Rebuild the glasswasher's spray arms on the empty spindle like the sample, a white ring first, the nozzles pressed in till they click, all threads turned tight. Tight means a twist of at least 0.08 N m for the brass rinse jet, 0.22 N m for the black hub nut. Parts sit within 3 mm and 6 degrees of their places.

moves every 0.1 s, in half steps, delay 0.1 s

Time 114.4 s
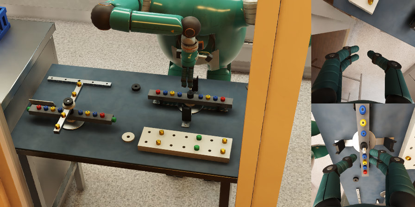C541 R515790618499600501478501402029t500476646i512523646m488522647e442726632 L577782560498600496487503599019t500519645i512483647m488483646e633728614

R403498519
R393500523
R392500523500500500500
R392500523
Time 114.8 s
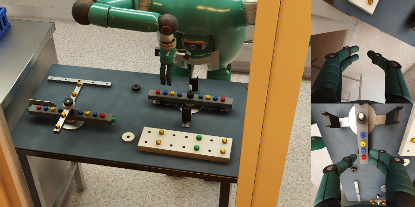C541 R493789622499600501478501402029t500476646i512523646m488522647e422727645 L577782560498600496487503599019t500519645i512483647m488483646e633728614

R393498523e419504588
R393498523
R393500523
R392502525
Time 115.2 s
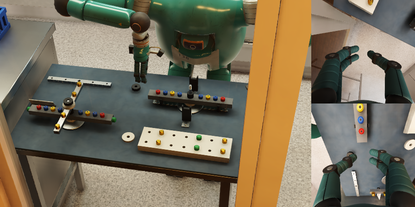C541 R470789626500600501478501402029t500476646i512523646m488522647e406729665 L577782560498600496487503599019t500519645i512483647m488483646e633728614

R395500527
R394498529500500500500
R395500533
R398500540
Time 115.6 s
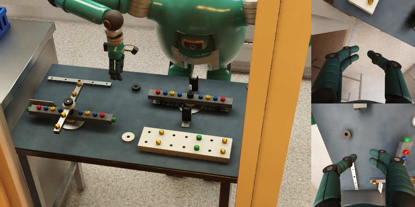C541 R447789632500600501478501402029t500476646i512523646m488522647e397732688 L577782560498600496487503599019t500519645i512483647m488483646e633728614

R401500545
R409500553
R411504561
R415512566498500501500e514512612
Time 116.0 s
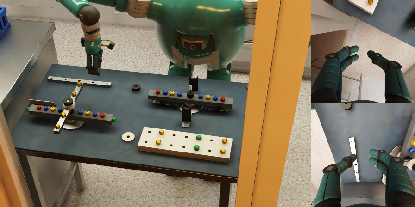C541 R427789644500600501478501402029t500476646i512523646m488522647e396733712 L577782560498600496487503599019t500519645i512483647m488483646e633728614

R419526565e520514599
R429546557e522510579
R441564548e520504557
R464564530
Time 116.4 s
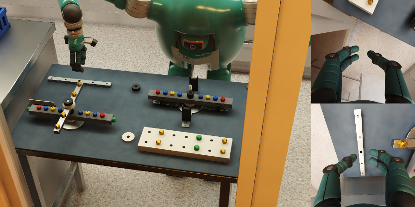C541 R411798656500600500478500402029t500476646i512523646m488522647e401735730 L577782560498600496487503599019t500519645i512483647m488483646e633728614

R484554514
R495534504
R500518500
R501508497
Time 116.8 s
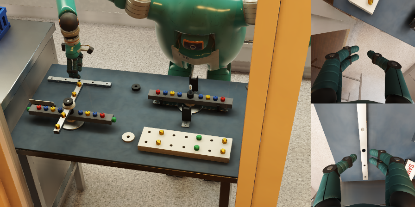C541 R409807658500600500478500402029t500476646i512523646m488522647e401734731 L577782560498600496487503599019t500519645i512483647m488483646e633728614

hold
hold
R500500500
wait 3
R500518500
R499536498
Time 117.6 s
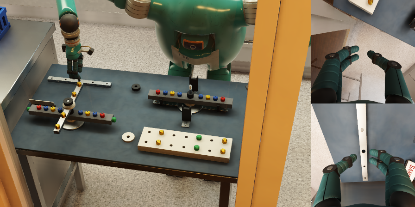C541 R409807657500600500478500402029t500476646i512523646m488522647e401734731 L577782560498600496487503599019t500519645i512483647m488483646e633728614

R499540498
R499534498t500505500i500496500m500496500
R500524500t500506500m500495500
R500512500i500496500m500495500
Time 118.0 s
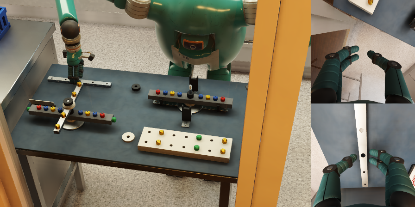C541 R409815657500600500478500402025t500478646i512521646m488521647e400734728 L577782560498600496487503599019t500519645i512483647m488483646e633728614

R500504500t500506500i500496500m500495500
R500502500t500506500i500496500m500495500
Rt500501500i500496500m500499500
Rt500502499i500500501m500498499
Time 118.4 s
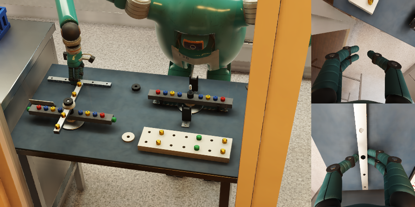C541 R409816657500600500478500402017t500483646i512517647m488517647e400734728 L577782560498600496487503599019t500519645i512483647m488483646e633728614

Rt500510496i500495498m500492497
Rt500518492i500489495m500487495
R500498500t500523489i500484493m500482493
R500480500500496500500
R502458499500492500500e504504511
R508432493500482500500e501508510
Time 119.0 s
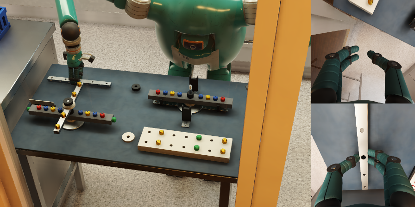C541 R409814657500600500480500402014t500485645i512516646m488516647e400734729 L577782560498600496487503599019t500519645i512483647m488483646e633728614

R517412483500472500500e497508497
R534408469500466500500
R550418455502464499500
R564436441502464499500
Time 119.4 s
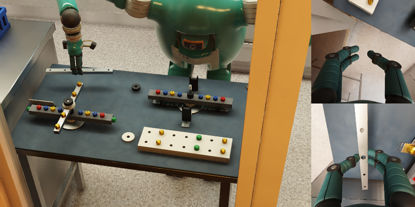C541 R414796653500600500501500400014t500485645i512516646m488516647e399735724 L577782560498600496487503599019t500519645i512483647m488483646e633728614

R574456434500464500500
R578474428499464498500
R580486427499464498500
R584494430500464500500
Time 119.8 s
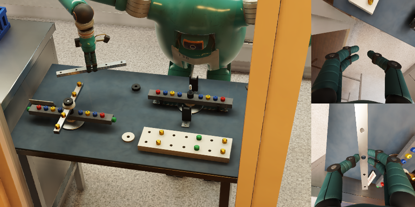C541 R430788638500600500527500404014t500485645i512516646m488516647e396732702 L577782560498600496487503599019t500519645i512483647m488483646e633728614

R589498435500464500500
R595498443500464500500e521486391
R599498455499464498500
R606498463499464498500
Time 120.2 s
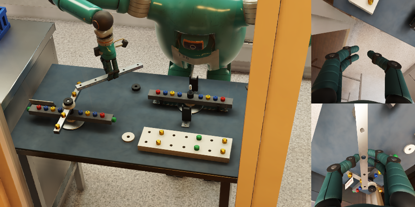C541 R450787625500600501552501415014t500485645i512516646m488516647e400730678 L577782560499600496487503599019t500519645i512483647m488483646e633728614

R606500471499464498500
R607500479500464500500
R607498485498464501500
R610498489497464499500e566488415
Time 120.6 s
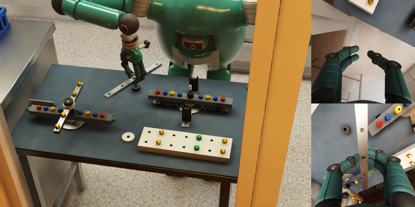C541 R470787620500600501571501429014t500485645i512516646m488516647e408729662 L577782560498600496487503599019t500519645i512483647m488483646e633728614

R610500489499464498500e571488420
R609500489499466498500e575494425
R609500489500464500500e583494428
R606500488500464500500e587496435
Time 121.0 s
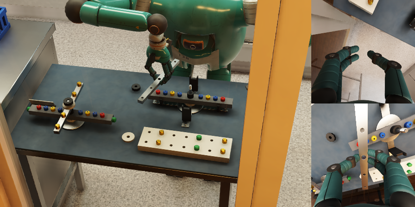C541 R497787618500600500588500453014t500485645i512516646m488516647e428727640 L577782560498600496487503599019t500519645i512483647m488483646e633728614

R602500489499466498500e590502443
R586502491499472498500e572504458
R561502493499480498500e556504472
R533502497500488500500e531498487
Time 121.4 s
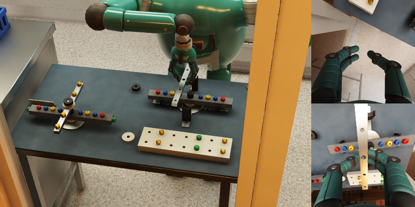C541 R516788616500600501597500475014t500485645i512517646m488516647e444728631 L577782560498600496487503599019t500519645i512483647m488483646e633728614

R513504500t500520491i500484494e509502495
R504504499e501504497
R500502500499500498500e498502501
R500500500
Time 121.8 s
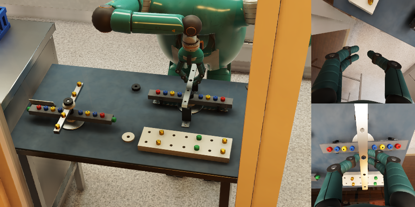C541 R519789616500600501598500478014t500485645i512516646m488516647e446728630 L577782560498600496487503599019t500519645i512483647m488483646e633728614

hold
hold
hold
hold
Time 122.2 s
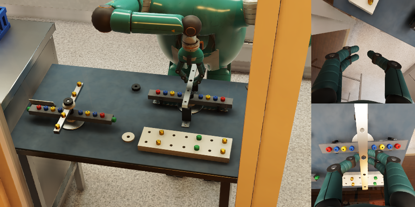C541 R519789616500600500598500478014t500485645i512516646m488516647e445728630 L577782560498600496487503599019t500519645i512483647m488483646e633728614

R497508499498500501500
R496518499496498499500
R498522501
R500524500500500500500
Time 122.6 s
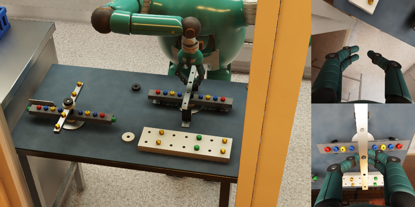C541 R519792616501600498598499479014t500485645i512516646m488516647e445729630 L577782560498600496487503599019t500519645i512483647m488483646e633728614

R500530500
R500534500t500515494i500487495m500486495
R500530500t500505498i500496498m500495498
R500522500t500499500i500501500m500501500
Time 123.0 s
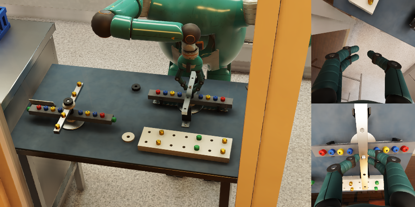C541 R519799616501600499598499479015t500484646i512517646m488516647e445733629 L577782560498600496487503599019t500519645i512483647m488483646e633728614

R500512500t500498500i500502500m500502500
Rt500497500i500503500m500503500
Rt500496500i500504500m500504500
Rt500494500i500505500m500505500
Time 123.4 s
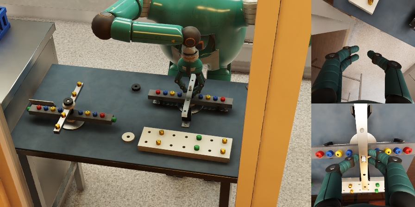C541 R519800616501600499598499479022t500481646i512520646m488520647e445734628 L577782560498600496487503599019t500519645i512483647m488483646e633728614

Ri500503500m500503500
Ri500501500
hold
R500496500
R500476500
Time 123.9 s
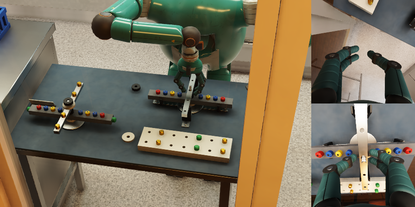C541 R519800616501600499598499479029t500476646i512523646m488522647e445734629 L577782560498600496487503599019t500519645i512483647m488483646e633728614

R500454500t500505500i500496500m500495500
R497452497500498500500e497472510
R492460490500492500500i500496500e497476510
R480476467500476500500t500506498i500496499m500495498
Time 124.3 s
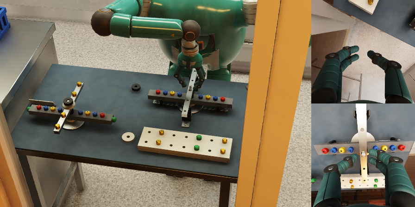C541 R519792615501600499598499480022t500480646i512520646m488519647e444729630 L577782560498600496487503599019t500519645i512483647m488483646e633728614

R467490444501460502500t500501500i500498500m500499500
R456496422501446502500
R449498414501438502500
R445500409500434500500e491516499
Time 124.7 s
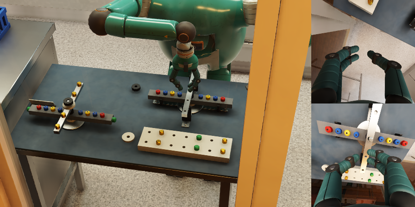C541 R511789602500600500599500512018t500482645i512517646m488517647e441733630 L577782560498600496487503599019t500519645i512483647m488483646e633728614

R447500409498432501500
R447502410498432501500
R447508410499434503500
R447514410499434503500
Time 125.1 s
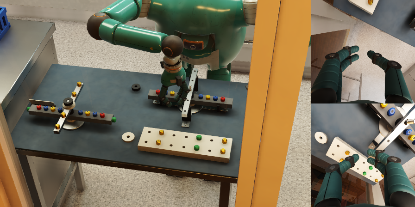C541 R501789585501600500585500552018t500482646i512517646m488517647e441736630 L577782560498600496487503599019t500519645i512483647m488483646e633728614

R450524414500432500500
R456542422500434500500e528524484
R462558435498438501500
R476556457498448501500
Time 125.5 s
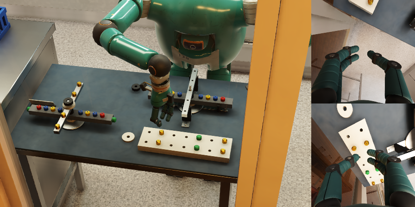C541 R490797565500600501547499588018t500482646i512517646m488517647e447743626 L577782560498600496487503599019t500519645i512483647m488483646e633728614

R489550481498462501500
R497532492498478501500
R499518498498490501500
R502506499
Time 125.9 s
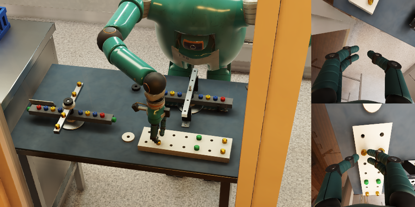C541 R487806561500600501524499597018t500482646i512517646m488517647e448748625 L577782560498600496487503599019t500519645i512483647m488483646e633728614

R501504502
hold
hold
hold
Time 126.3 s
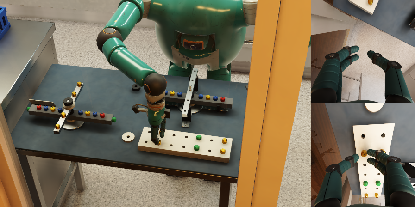C541 R487806561500600500524500597018t500482646i512517646m488517647e448748625 L577782560498600496487503599019t500519645i512483647m488483646e633728614

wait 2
R502514499
R504526499t500505500i500497500m500495500
R502524499i500496500
R500512500t500505500i500496500m500494500
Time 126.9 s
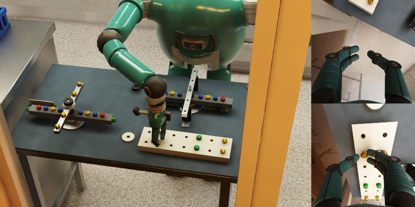C541 R488810561500600500524500597013t500485646i512515646m488514647e448750625 L577782560498600496487503599019t500519645i512483647m488483646e633728614

R500504500t500505500i500496500m500494500
Rt500501499i500501500m500499499
Rt500505498i500498499m500497498
Rt500509496i500494498m500494497
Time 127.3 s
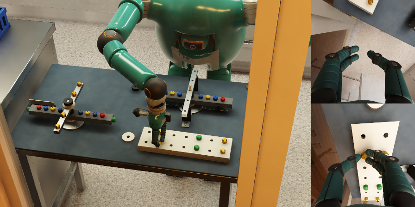C541 R488811561500600500524500597010t500486646i512514646m488513647e448751625 L577782560498600496487503599019t500519645i512483647m488483646e633728614

R500498500t500511495i500492497m500492497
R500484500m500492497
R503466501500496500500i500492497m500491497
R508442510500488500500
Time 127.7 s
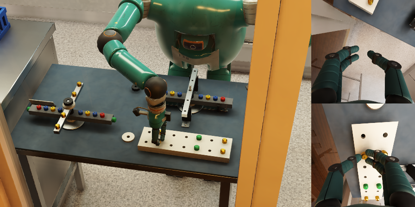C541 R488807561500600500523500597007t500488645i512513646m488512646e448749625 L577782560498600496487503599019t500519645i512483647m488483646e633728614

R517430524502480499500
R532432544503476501500m500492497e491460510
R545448561503474501500e487462511
R553466572502474499500
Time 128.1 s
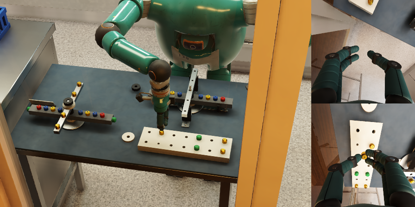C541 R494794569499600501506499600007t500488645i512513646m488512646e446741626 L577782560498600496487503599019t500519645i512483647m488483646e633728614

R555482578502474499500
R558492579502474499500
R560498579502474499500
R558500579502474499500e506494500
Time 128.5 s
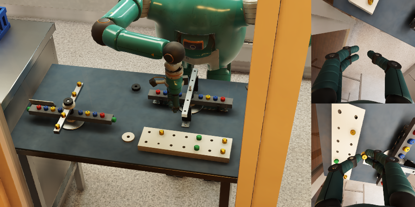C541 R506791586499600501487499599007t500488645i512513646m488512646e444740627 L577782560498600496487503599019t500519645i512483647m488483646e633728614

R554502576502474499500e512492498
R544502559502480499500e515496495
R532506542502486499500e509502497
R518506521502492499500e508500497
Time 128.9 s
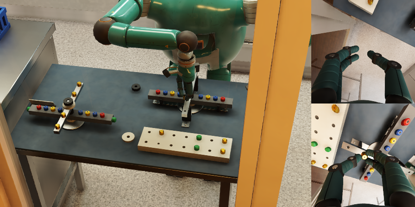C541 R516792600499600502472498596007t500488645i512513646m488512646e446739627 L577782560498600496487503599019t500519645i512483647m488483646e633727614

R508506510
R503504503
R500504500
hold
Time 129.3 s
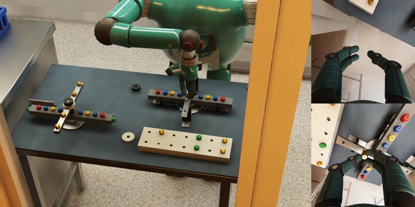C541 R517793601499600502471498596007t500488645i512513646m488512646e447739627 L577782560498600496487503599019t500519645i512483647m488483646e633728614

hold
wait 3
R500508500501500502500
R500514500
R500516500501500502500
